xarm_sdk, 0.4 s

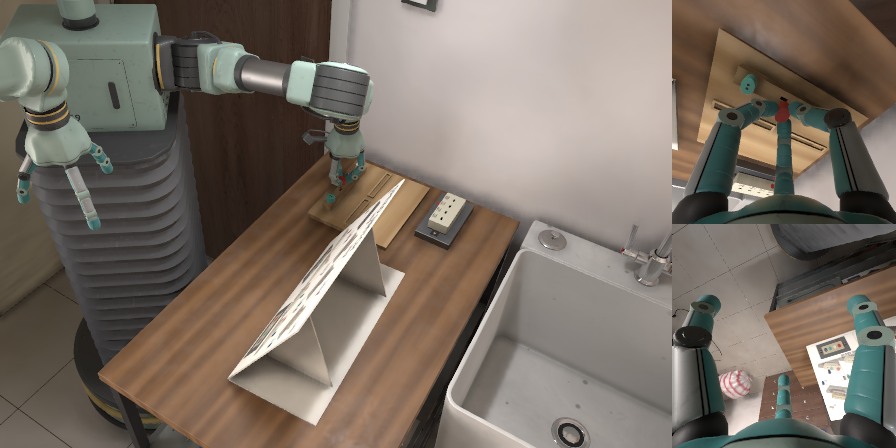R 383 22 1175, 0 0 -100, 0 100 0, 142, tips 0 -82 147, 71 41 147, -71 41 147. L 63 541 918, 0 0 -100, -93 -37 0, 13, tips 0 14 146, 14 -8 146, -12 -7 146. Base. Camera 1175 326 1853, -71 13 -70, 13 99 6
right.set_servo_cartesian([382.8, 22.4, 1175.3, -179.9, -0.2, 179.9])
right.set_gripper_position(850)
right.move_thumb(0.0, -81.8, 146.7)
right.move_index(70.7, 40.8, 146.7)
right.move_middle(-70.7, 40.8, 146.7)
left.set_servo_cartesian([63.0, 541.0, 917.6, -179.9, -0.1, -68.0])
left.set_gripper_position(78)
left.move_thumb(0.0, 14.0, 146.2)
left.move_index(13.6, -7.9, 146.0)
left.move_middle(-12.1, -6.5, 145.8)
base.move(0.0, 0.0, 0.0)

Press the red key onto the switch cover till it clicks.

right.set_servo_cartesian([382.6, 22.4, 1175.4, -180.0, -0.1, 179.9])
left.set_servo_cartesian([83.5, 611.3, 946.3, -180.2, -0.1, -68.0])
left.set_gripper_position(0)
left.move_thumb(0.0, 2.9, 141.0)
left.move_index(-0.6, 0.4, 137.9)
left.move_middle(1.0, -0.4, 138.7)
